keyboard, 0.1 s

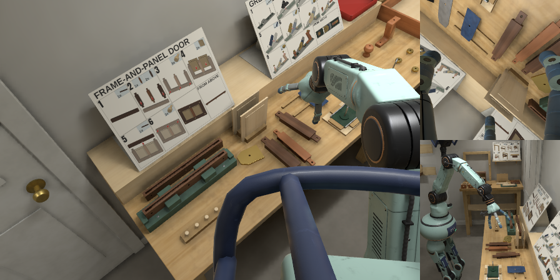R 226 800 693, -3 88 47, -72 31 -62, 142, tips 0 -82 147, 71 41 147, -71 41 147. Base. Camera 1890, -8 82 56, 100 10 0

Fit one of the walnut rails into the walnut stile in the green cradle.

> f12 w3 k2 x16 thumb 0 4 0 index -3 -2 0 middle 3 -2 0
